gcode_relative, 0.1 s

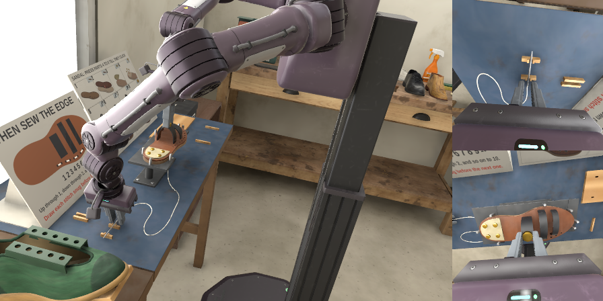R 437 -5 179, 0 0 -100, -1 -100 0, 21. L 456 296 20, 0 -34 -94, 100 0 0, 14. Base. Camera 109 1043 646, 12 -89 -44, -97 -20 14

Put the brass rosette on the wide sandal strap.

T1 G91 G1 X0.0 Y0.0 Z0.0 A-0.1 B0.1 C0.0 S31.9
T2 G91 G1 X0.0 Y0.0 Z0.0 A0.0 B0.0 C0.0 S0.3
